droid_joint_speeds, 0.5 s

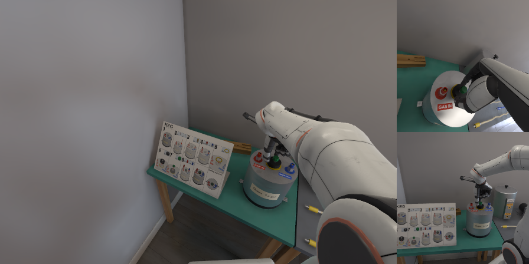R joints 14 -10 123 -52 54 54, 507 -194 269, 0 -1 -100, 50 -87 1, 22, tips 23 37 176, 22 98 178, 9 62 106, -14 57 94, -30 55 85. Torso joints 467. Base. Camera 27 153 787, 79 -3 -61, -4 -100 0

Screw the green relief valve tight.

[0.02, -0.06, 0.06, 0.01, -0.01, -0.03, 0.83, -0.002, -0.003, 0.000, -0.001, -0.004, -0.002, 0.000, 0.000, 0.000, 0.000, 0.000, 0.000, 0.000, 0.000, 0.000, 0.000, 0.000, 0.000, 0.000]
